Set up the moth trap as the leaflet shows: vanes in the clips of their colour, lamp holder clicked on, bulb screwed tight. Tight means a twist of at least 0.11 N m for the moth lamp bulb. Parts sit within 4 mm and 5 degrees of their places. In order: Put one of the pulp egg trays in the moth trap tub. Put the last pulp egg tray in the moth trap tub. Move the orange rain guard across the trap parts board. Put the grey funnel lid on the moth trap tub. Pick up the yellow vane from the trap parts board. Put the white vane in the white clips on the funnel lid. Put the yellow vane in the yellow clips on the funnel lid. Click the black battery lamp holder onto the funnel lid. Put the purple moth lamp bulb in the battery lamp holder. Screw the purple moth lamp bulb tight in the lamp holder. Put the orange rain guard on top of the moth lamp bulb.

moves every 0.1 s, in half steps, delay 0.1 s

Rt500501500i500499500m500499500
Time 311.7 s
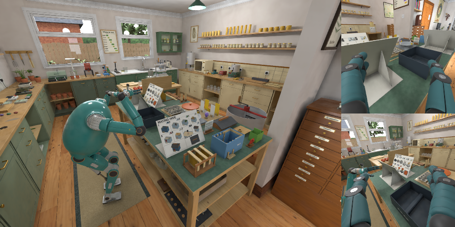C525 R412597572510508599599504490126t500425646i512574647m488574647e441651484 L363641675599507485485506401126t500575645i512426647m488426647e288698646

R510478514496504499500t500509500i500491500m500491500
R523444536490512498500t500512500i500488500m500488500
R531438549484520498500t500511499i500489499m500489499
R534456552480526497500t500508499i500490499m500490499
R527480537484522498500t500506500i500489500m500489500
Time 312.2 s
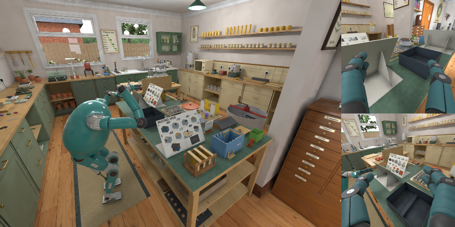C525 R419586581523518596597501477102t500439645i512559647m488559647e443631492 L363641675599507485485506401126t500575645i512426647m488426647e288698646

R512492516t500506500i500488500m500488500
Rt500506500i500488500m500488500
Rt500507500i500488500m500488500
Rt500508500i500488500m500488500
Rt500509500i500488500m500488500 B501500502
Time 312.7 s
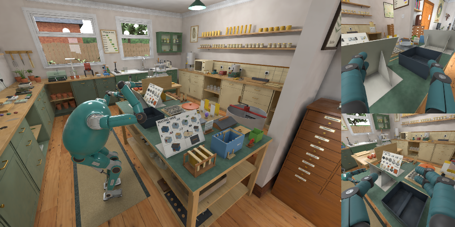C525 R420585583527521594596500472074t500449646i512541647m488541647e443627494 L363641675599507485485505401126t500575645i512426647m488426647e288698646

Rt500509500i500488500m500488500 B505502511
Rt500509500i500489500m500489500 B511506526
R504502503t500509500i500495500m500495500 B518509542
Rt500512500i500496500m500496500 B523512555
Rt500512500 B527514564
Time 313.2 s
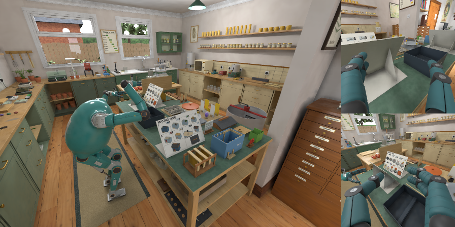C525 R420585600516520597599500484047t500464646i512528647m488528647e452627514 L351641685600507497497506400126t500575645i512426647m488426647e281698647

Rt500504499i500495499m500495499 B528515568
Rt500501500i500499500m500499500 B528514567
Rt500504499i500497499m500497499 B526513562
Rt500514497i500492498m500492498 B522511553
Rt500503500i500501500m500501500 B517508539
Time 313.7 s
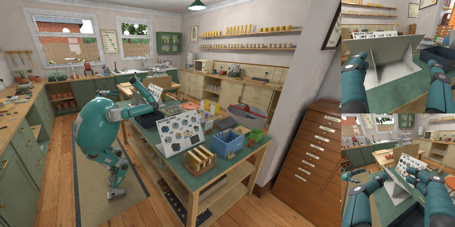C525 R413585634492521598600500508031t500475644i512522645m488522645e464627558 L326641701598508521520505402126t500575645i512426647m488426647e266698647

B510505524
hold
hold
hold
hold
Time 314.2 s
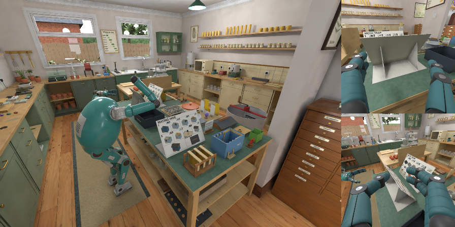C525 R410585639488520597599500512035t500473645i512525646m488525646e465627566 L321641702597507525524506403126t500575645i512426647m488426647e264698646

hold
hold
hold
R521516509496508501500
R546534519489516504500
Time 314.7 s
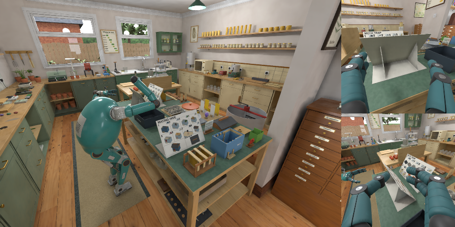C525 R412586640491522597600500510035t500473645i512525646m488525646e466628566 L321641702597507525524506403126t500575645i512426647m488426647e264698646

R565546526483524507500
R575552528481528507500
R579556526480530509500
R579558523480530509500
R582556521481530507500
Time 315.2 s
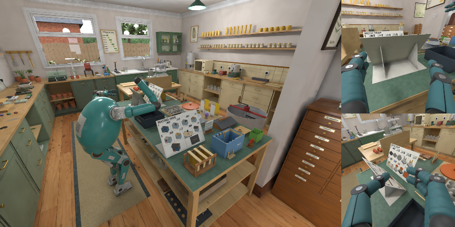C525 R432601647512538592598508484035t500473645i512525646m488525646e467632563 L321641702597507525524505403126t500575645i512426647m488426647e264698646

R584556517479530507500
R583558515478528509500
R581558513480528509500
R583560511483528507500e504506490
R584560509483528505500e504504490
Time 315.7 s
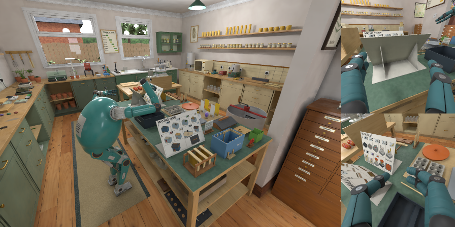C525 R455617651531556577590510457035t500473645i512525646m488525646e469635560 L321641702597507525524505403126t500575645i512426647m488426647e264698646

R582562507483526505500
R580562508485524506500
R580566508485522506500
R578566508485520506500
R577568510487518506500
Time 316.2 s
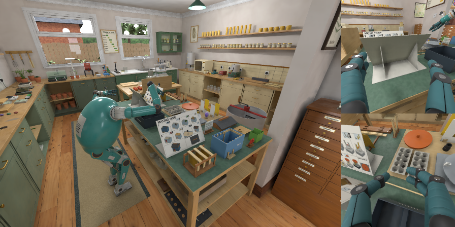C525 R478635652542568559578506437035t500473645i512525646m488525646e469639559 L321641702597508525524506403126t500575645i512426647m488426647e264698646

R575570512489518504500
R573572511490516502500e497516504
R573574513491514503500e497512508
R572574515491514503500
R568576517491512503500
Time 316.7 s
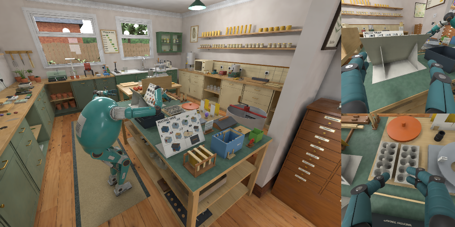C525 R498655655547576546567503426035t500473645i512525646m488525646e467643562 L321641702597507525524506403126t500575645i512426647m488426647e264698646

R566576518493512503500
R564576518494510501500
R552562516496508501500
R535544511
R517520507500502500500
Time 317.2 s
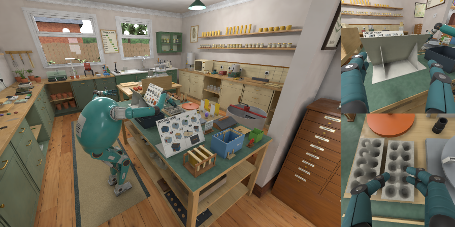C525 R513673660548579538561500421035t500473645i512525646m488525646e463647569 L321641702597508525524505403126t500575645i512426647m488426647e264698646

hold
hold
R500500500
R502504500
R503524505t500503500i500498500m500498500
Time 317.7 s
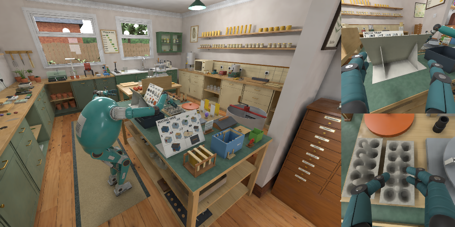C525 R514674660549579538561500421035t500473645i512525646m488525646e463647569 L321641702597507525524506403126t500575645i512426647m488426647e264698646

R505544509500498498500t500501500i500499500m500499500
R507544509t500503500i500498500m500498500
R505536507t500499500i500500501m500500501
R505532505t500499500
R506528503
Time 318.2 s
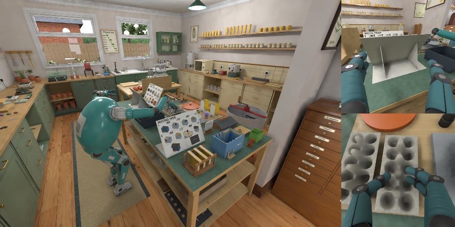C525 R515684662549579538562500421033t500475645i512525647m488525647e461652571 L321641702597507525524505403126t500575645i512426647m488426647e264698646

R504516503
hold
hold
Rt500503500i500495499m500495499
Rt500504500i500494499m500494499
Rt500504501i500494500m500494500
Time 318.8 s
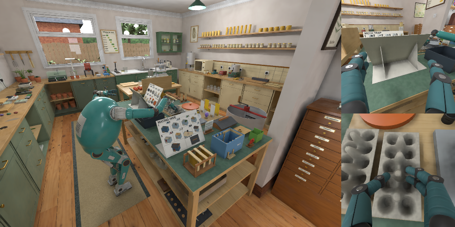C525 R516687662549579538562500421030t500476645i512522647m488522647e461652571 L321641702597507525524506403126t500575645i512426647m488426647e264698646

Rt500504500i500495500m500495500
Rt500505500i500496500m500496500
Rt500505500i500495500m500495500
Rt500505500i500495500m500495500
Rt500505500i500495500m500495500
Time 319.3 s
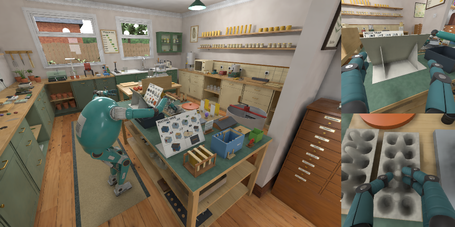C525 R516686662549579538562500421015t500483646i512515647m488515647e461652571 L321641702597507525524506403126t500575645i512426647m488426647e264698646

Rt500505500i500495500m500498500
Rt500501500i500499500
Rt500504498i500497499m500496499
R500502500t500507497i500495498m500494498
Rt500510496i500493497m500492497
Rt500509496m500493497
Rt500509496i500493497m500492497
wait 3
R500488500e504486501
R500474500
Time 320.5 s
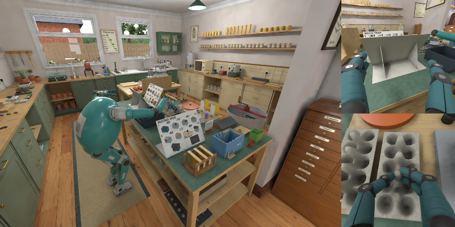C525 R516686662549578538562500421010t500485645i512512646m488513647e461652571 L321641702597507525524506403126t500575645i512426647m488426647e264698646

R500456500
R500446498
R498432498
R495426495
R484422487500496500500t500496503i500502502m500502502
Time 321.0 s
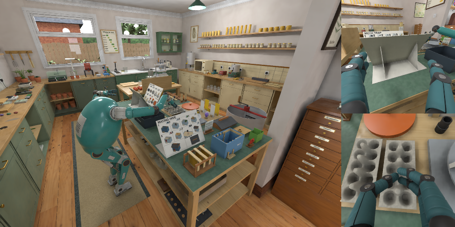C525 R516672662549578538562500421000t500494642i512506644m488506644e462644571 L321641702597507525524506403126t500575645i512426647m488426647e264698646

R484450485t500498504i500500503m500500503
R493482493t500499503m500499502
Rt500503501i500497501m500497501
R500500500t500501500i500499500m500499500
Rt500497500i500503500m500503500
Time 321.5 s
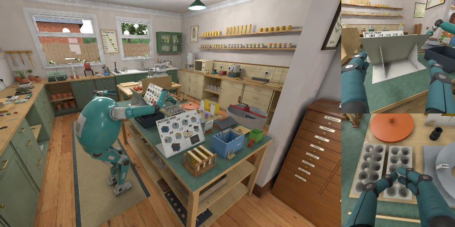C525 R513664660548578539563500422000t500493646i512505647m488505647e464642570 L321641702597507525524505403126t500575645i512426647m488426647e264698646

Rt500489500i500512500m500512500
Rt500483500i500518500m500518500
Rt500484500i500517500m500517500
Rt500490500
hold
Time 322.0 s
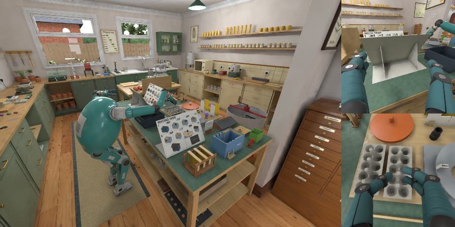C525 R513664660548578539563500422030t500475646i512523647m488523647e464642570 L321641702597507525524505403126t500575645i512426647m488426647e264698646

hold
hold
hold
R505536505
R509568509
R507554507
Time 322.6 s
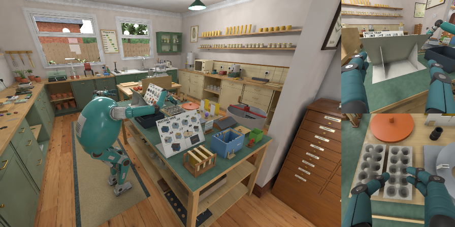C525 R514669660548579539563500422036t500473646i512526647m488526647e463646570 L321641702597507525524506403126t500575645i512426647m488426647e264698646

R504516503
hold
hold
R504520503500500502500t500501500i500499500m500499500
R505540505
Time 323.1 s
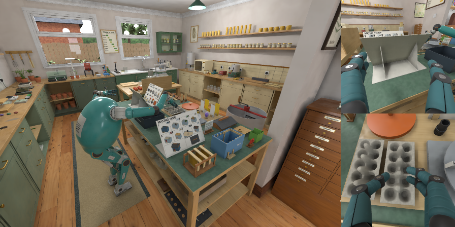C525 R515673661548578539563500422036t500473646i512526647m488526647e462647570 L321641702597507525524506403126t500575645i512426647m488426647e264698646

R505542505
R505532505t500501500i500499500
R506526503500502500500
R506526503
R504524503
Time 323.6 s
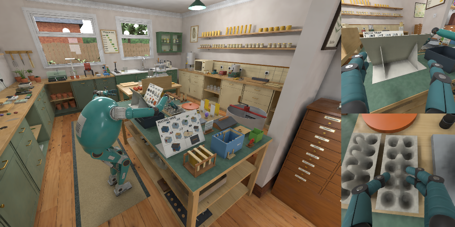C525 R516683662548579538562500422033t500474646i512525647m488525647e461651572 L321641702597507525524506403126t500575645i512426647m488426647e264698646

R504522503
R502512502
hold
R500500500
Rt500504500i500495500m500495500
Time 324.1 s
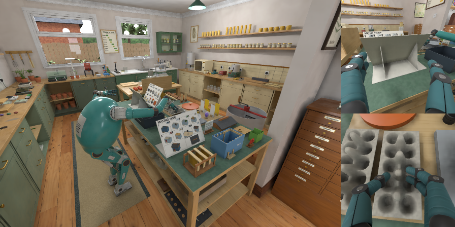C525 R517687663548579538562500422033t500474646i512525647m488525647e460652572 L321641702597507525524506403126t500575645i512426647m488426647e264698646

Rt500505500
Rt500505500i500494500m500494500
Rt500505500i500494500m500494500
Rt500505500i500494500m500494500
Rt500505500i500494500m500494500
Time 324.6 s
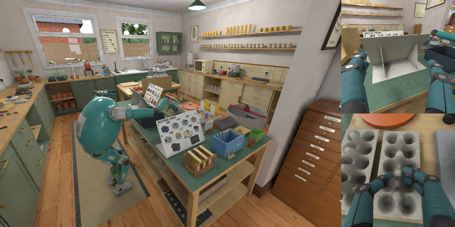C525 R517687663548579538562500422017t500482646i512516647m488517647e460652572 L321641702597507525524506403126t500575645i512426647m488426647e264698646

Rt500505500i500494500m500494500
Rt500505500i500494500m500494500
Rt500501499i500498499m500498499
Rt500505498i500496498m500497498
Rt500508496i500494497m500495497
Rt500510496i500493497m500494497
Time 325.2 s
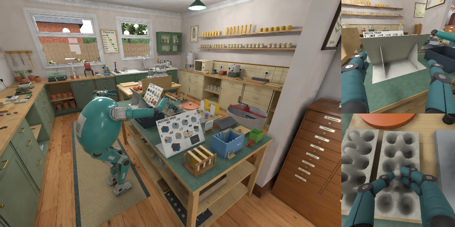C525 R517687663548579538562500422010t500485646i512512647m488512646e460652572 L321641702597507525524506403126t500575645i512426647m488426647e264698646

Rm500494498
hold
hold
R500488500
R500474500
R500458500
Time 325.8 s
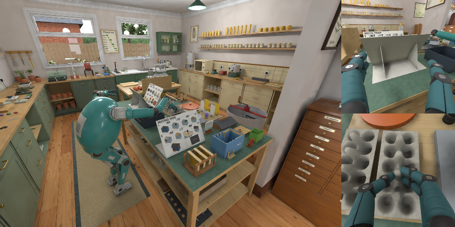C525 R517685663548579538562500422009t500486645i512512647m488512646e461651572 L321641702597507525524505403126t500575645i512426647m488426647e264698646

R500448500
R498438500e506462501
R495432495
R482426483500496500500
R468424469500492500500
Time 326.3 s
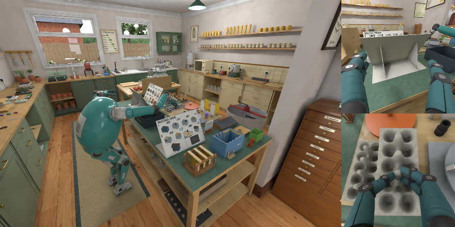C525 R516669662548579539563500422009t500486645i512512647m488512646e463643571 L321641702597507525524505403126t500575645i512426647m488426647e264698646

R456426459500490500500
R447430453500488500500
R439434450500484502500
R439444450498482502500e520488450
R448460457498480502500
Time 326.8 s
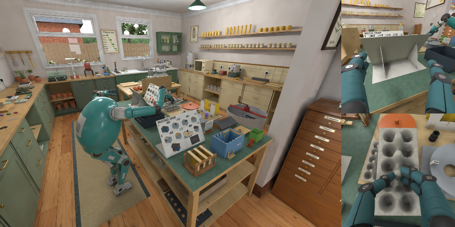C525 R502650650543579544571500430009t500486645i512513647m488512646e469640558 L321641702597507525524506403126t500575645i512426647m488426647e264698646

R460476470500482502500
R476490482
R491498495500496500500
hold
hold
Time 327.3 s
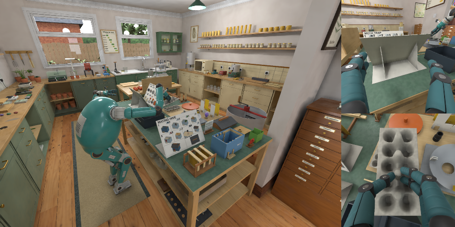C525 R494645644538579548578500438009t500486645i512513647m488512646e470640554 L321641702597507525524505403126t500575645i512426647m488426647e264698646

hold
B499503498
B497507496
B494513493
R498498502 B492518490
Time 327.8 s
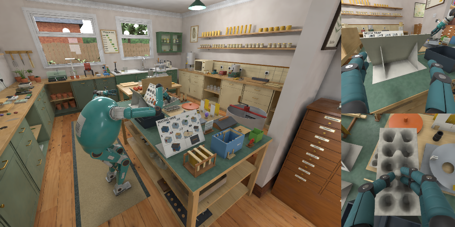C525 R493645644539579548577500437009t500486645i512513647m488512646e468640553 L320641704597508524523506403126t500575645i512426647m488426647e262698648

Ri500492497 B490523487
B489527484
B488530482
B487533481
B485535480
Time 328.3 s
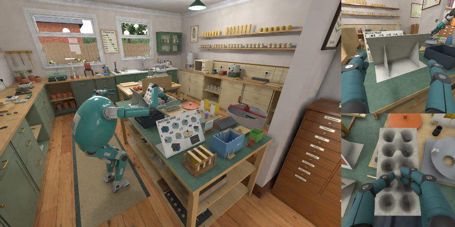C525 R483645641542579545573500432009t500486645i512512647m488512646e452640553 L314641712598508518517506402126t500575645i512426647m488426647e253698660

B485536479
B485536479
B485536479
B485535480
B486533481
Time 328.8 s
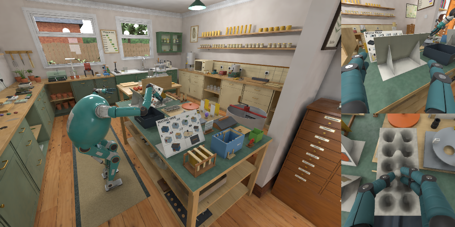C525 R470645639545579542568500427009t500486645i512512647m488512646e432640553 L307641723599508510509505401126t500575645i512426647m488426647e242698676

B487531482
B489528484
B491523487
B492519489
B494514491
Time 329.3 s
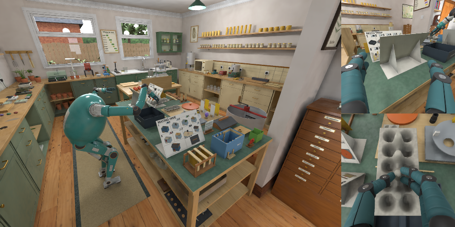C525 R460645638548579539564500423009t500486645i512512647m488512646e418640554 L303641731600507504504505400126t500575645i512426647m488426647e235698688

B496509494
hold
hold
hold
hold
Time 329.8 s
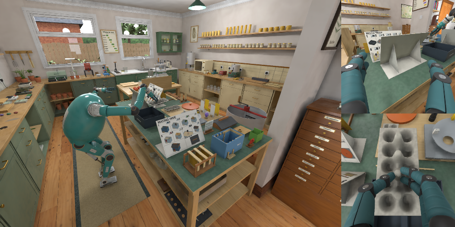C525 R459645637548579539563500422009t500486645i512512647m488512646e416640555 L302641732600508503503506400126t500575645i512426647m488426647e234698689

hold
R494504475498500500500
R488508446498500502500
R475512425497502504500
R462514419495502503500
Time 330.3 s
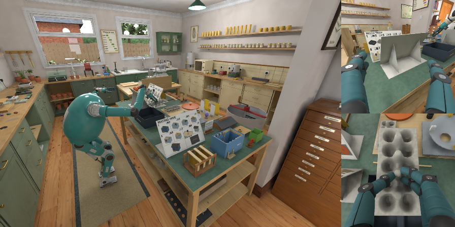C525 R456647628548580537562499422009t500486645i512512647m488512646e416642546 L302641732600507503503506400126t500575645i512426647m488426647e234698689

R454516418
R452520418495500503500m500496499
R454526418493500503500e483506416
R458530421493502503500
R465526436495502503500
